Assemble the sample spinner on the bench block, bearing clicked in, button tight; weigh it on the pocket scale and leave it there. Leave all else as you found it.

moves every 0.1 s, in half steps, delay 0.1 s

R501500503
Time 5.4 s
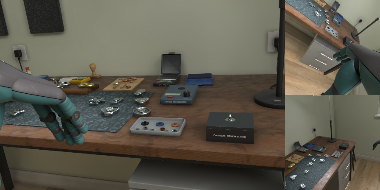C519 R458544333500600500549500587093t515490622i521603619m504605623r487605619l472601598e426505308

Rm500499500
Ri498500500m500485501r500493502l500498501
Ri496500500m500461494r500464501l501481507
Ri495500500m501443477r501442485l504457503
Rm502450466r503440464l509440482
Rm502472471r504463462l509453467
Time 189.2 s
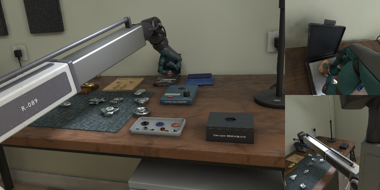C519 R518579554484599503591514539008t518527605i518567605m507533570r492529565l483531557e490530518

R500504500t500511493i501492497
R500502500
R500502500
hold
R500498500
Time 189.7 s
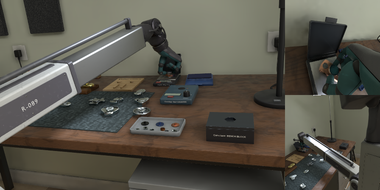C519 R518580554484599503591514539008t517527604i517568606m507533570r492529565l483531557e490532517

hold
hold
hold
hold
hold
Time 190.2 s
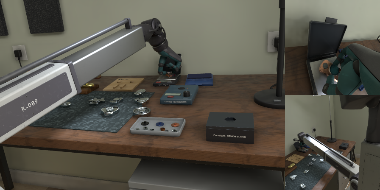C519 R518580554484599503591514539008t517527604i517568606m507533570r492529565l483531557e490531517

R503500499t501509495
Rt500504498i501496499r500500499
Rt500499500i500501500r500500499l499500500
Rr499500500l499500500
R500500500t500499500i500501500r499500500l501500500
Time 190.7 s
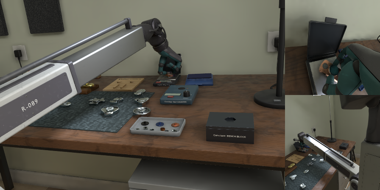C519 R518580554484599503591514539009t517526604i517569606m507533570r492529564l482531557e490531517

Rt500499500i500501500r501500500l501500500
Rt500498500i500502500r501500500
Rt499495501i499506500m500500503r500500502l500500502
Rt499492502i499508499m500502508r499499505l500499505
Rt499494502m500502509r499501509l500500509
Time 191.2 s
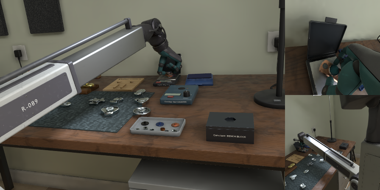C519 R518580554484599503591514539016t517522605i517574606m507533572r492529566l483531557e490532517

Rm500502509l500500505
Rm500502508r500502505l500500505
Rm500502507r500501503l500502506
R500484500r500501503l500502506
R499464497500500496500l500501503
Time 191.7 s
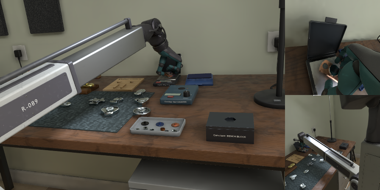C519 R518580554484599503591514539024t516518607i516578605m507536585r492530576l483531568e490532517

R490440487498500490500l500501502
R477426472497500488500
R467426461498500486500
R463438455497500483500l500500501
R470454460497500488500
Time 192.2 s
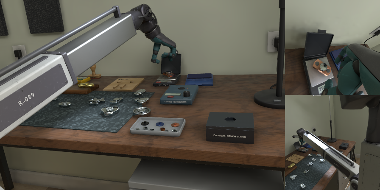C519 R513563548494600501592505539025t516518607i516578605m507536586r492531578l482532570e482520513

R477468468497500492500
R488482484498500495500
hold
R500500500
hold
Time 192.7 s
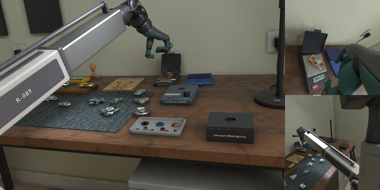C519 R509557542500600500592500539025t516518607i516578605m507536586r492531578l482532570e473515507

hold
hold
hold
hold
hold
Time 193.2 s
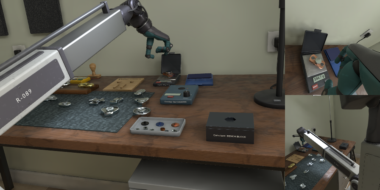C519 R509557542500600500592500539025t516518607i516578605m507536586r492531578l482532570e474515507

hold
hold
hold
hold
hold
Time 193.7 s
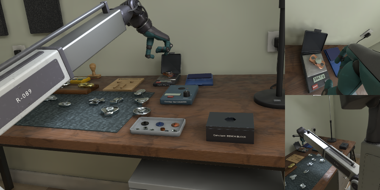C519 R509557542500600500592500539025t516518607i516578605m507536586r492531578l482532570e474515507

done
